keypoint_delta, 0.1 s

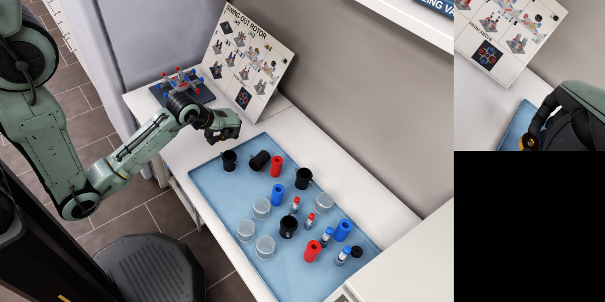R -23 835 708, 3 100 1, 83 -4 55, 10, tips 23 35 129, 24 75 131, 9 54 75, -14 51 67. Base. Camera 949, -1 79 62, 100 2 0

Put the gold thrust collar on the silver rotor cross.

R474499553507499509486500501t501513494i502486493m500500501r500500500 B500500500
